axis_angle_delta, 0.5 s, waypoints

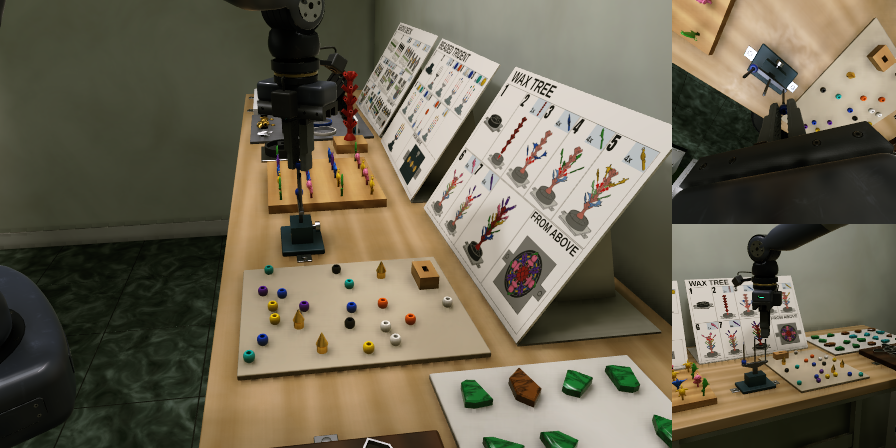R 555 37 156, 0 -1 -100, 39 -92 0, 12. Base. Camera 102 -608 420, 57 70 -43, 77 -63 -1

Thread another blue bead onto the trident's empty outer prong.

position: 0.1 0.0 -1.0; rotation: 0.95 -0.30 -0.11 0.1; gripper: 0.0
base: 0.0 0.0 0.0
